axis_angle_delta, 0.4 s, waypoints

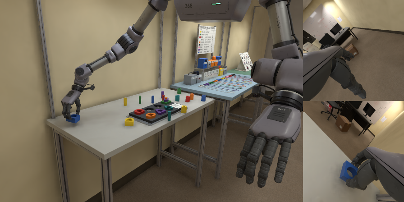R 362 -579 903, 0 0 -100, 98 20 0, 42, tips 14 17 124, 23 74 125, 5 74 125, -11 40 60, -27 38 55. L 493 357 1074, 12 3 -99, -98 18 -11, 96, tips 15 12 123, 26 -105 124, 5 -106 125, -16 -106 122, -40 -102 103. Base. Camera 940 411 1340, -75 -58 -31, -62 79 2

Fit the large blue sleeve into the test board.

right position: -0.3 3.1 5.9; rotation: 0.87 -0.40 0.28 0.1; gripper: 2.7; thumb: 0.4 3.4 -1.0; index: -0.1 -1.7 -0.4; middle: 0.0 -1.7 -0.6; ring: 0.0 0.1 -0.2; little: 0.0 0.0 -0.2
left position: 0.0 0.0 0.0
base: 0.0 0.0 0.0
